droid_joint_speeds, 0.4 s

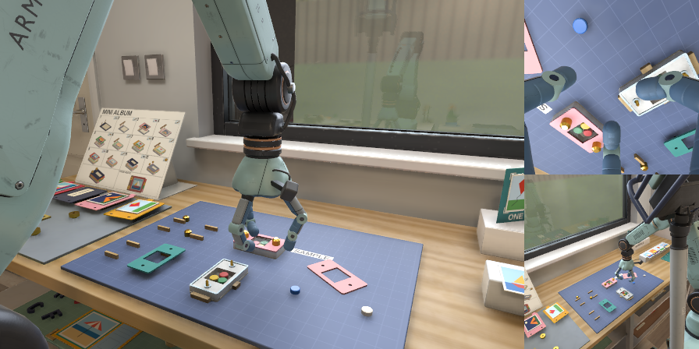R joints -22 10 111 -5 49 -105, 382 157 80, -1 0 -100, -64 77 1, 56, tips 0 -45 146, 28 16 135, -27 16 134. Torso joints 152. Base. Camera 6 -218 338, 69 68 -26, 70 -71 0

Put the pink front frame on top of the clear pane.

[0.20, 0.10, -0.12, 0.05, 0.00, -0.74, 0.79, 0.000, 0.035, -0.022, -0.016, -0.011, 0.000, 0.016, -0.009, 0.001, 0.000, 0.000, 0.000, 0.000]
